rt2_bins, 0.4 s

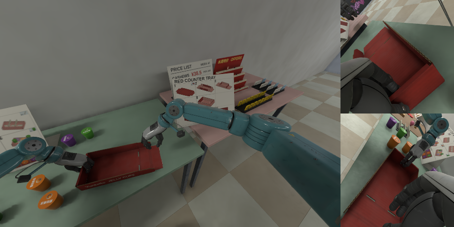R 467 40 932, 0 0 -100, -7 100 0, 22, tips 15 28 124, 21 65 126, 4 66 125. L 427 373 832, -1 5 -100, -17 98 5, 4, tips 15 -37 124, 20 -55 125, 4 -56 125. Base. Camera 148 -8 1386, 77 -7 -64, -9 -100 0

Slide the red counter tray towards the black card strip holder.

0 128 128 128 128 128 128 196 128 128 128 128 128 128 128 128 128 121 152 127 128 127 132 254 128 128 128 128 128 128 128 128 128 128 128 128
